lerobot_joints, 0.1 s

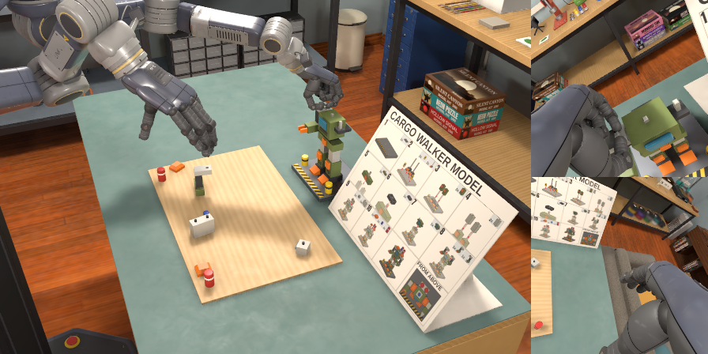R joints -66 83 51 102 -71 -97 -26, 483 -61 411, 0 0 -100, 100 0 0, 96, tips 15 -12 123, 21 106 124, 4 106 125, -13 107 122, -28 104 102. L joints 56 79 -89 56 60 -51 49, 651 477 192, 10 -12 -99, -80 -60 -1, 1, tips 18 -35 105, 19 -57 107, 6 -43 73, -10 -40 65, -21 -39 59. Torso joints 696. Base. Camera 827 -809 914, -20 78 -59, 97 25 -1
{"right_j1.pos": -65.9, "right_j2.pos": 82.8, "right_j3.pos": 50.6, "right_j4.pos": 102.2, "right_j5.pos": -71.0, "right_j6.pos": -97.5, "right_j7.pos": -25.6, "right_grip.pos": 100, "right_thumb_x.pos": 14.9, "right_thumb_y.pos": -12.0, "right_thumb_z.pos": 123.1, "right_index_x.pos": 21.1, "right_index_y.pos": 105.6, "right_index_z.pos": 124.2, "right_middle_x.pos": 3.9, "right_middle_y.pos": 106.3, "right_middle_z.pos": 125.3, "right_ring_x.pos": -12.6, "right_ring_y.pos": 106.7, "right_ring_z.pos": 121.6, "right_little_x.pos": -28.1, "right_little_y.pos": 104.4, "right_little_z.pos": 102.2, "left_j1.pos": 55.7, "left_j2.pos": 79.2, "left_j3.pos": -89.1, "left_j4.pos": 55.8, "left_j5.pos": 59.9, "left_j6.pos": -51.0, "left_j7.pos": 48.7, "left_grip.pos": 1, "left_thumb_x.pos": 17.8, "left_thumb_y.pos": -34.7, "left_thumb_z.pos": 105.1, "left_index_x.pos": 18.7, "left_index_y.pos": -57.3, "left_index_z.pos": 106.6, "left_middle_x.pos": 6.2, "left_middle_y.pos": -43.3, "left_middle_z.pos": 73.4, "left_ring_x.pos": -10.1, "left_ring_y.pos": -40.2, "left_ring_z.pos": 65.1, "left_little_x.pos": -21.2, "left_little_y.pos": -38.8, "left_little_z.pos": 58.9, "t1.pos": 696.3, "forward.pos": 0.0, "left.pos": 0.0, "turn_left.pos": 0.0}

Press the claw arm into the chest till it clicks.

{"right_j1.pos": -65.8, "right_j2.pos": 82.8, "right_j3.pos": 50.7, "right_j4.pos": 101.9, "right_j5.pos": -70.9, "right_j6.pos": -97.4, "right_j7.pos": -25.5, "right_grip.pos": 100, "right_thumb_x.pos": 14.9, "right_thumb_y.pos": -12.0, "right_thumb_z.pos": 123.1, "right_index_x.pos": 21.1, "right_index_y.pos": 105.6, "right_index_z.pos": 124.3, "right_middle_x.pos": 3.9, "right_middle_y.pos": 106.3, "right_middle_z.pos": 125.3, "right_ring_x.pos": -12.6, "right_ring_y.pos": 106.7, "right_ring_z.pos": 121.6, "right_little_x.pos": -28.2, "right_little_y.pos": 104.3, "right_little_z.pos": 102.2, "left_j1.pos": 55.0, "left_j2.pos": 78.3, "left_j3.pos": -89.3, "left_j4.pos": 54.7, "left_j5.pos": 59.4, "left_j6.pos": -50.3, "left_j7.pos": 48.7, "left_grip.pos": 1, "left_thumb_x.pos": 17.0, "left_thumb_y.pos": -34.9, "left_thumb_z.pos": 106.1, "left_index_x.pos": 17.8, "left_index_y.pos": -59.3, "left_index_z.pos": 107.6, "left_middle_x.pos": 6.2, "left_middle_y.pos": -43.4, "left_middle_z.pos": 74.2, "left_ring_x.pos": -9.8, "left_ring_y.pos": -40.4, "left_ring_z.pos": 65.4, "left_little_x.pos": -21.4, "left_little_y.pos": -38.8, "left_little_z.pos": 59.6, "t1.pos": 696.3, "forward.pos": 0.1, "left.pos": 0.1, "turn_left.pos": 0.0}
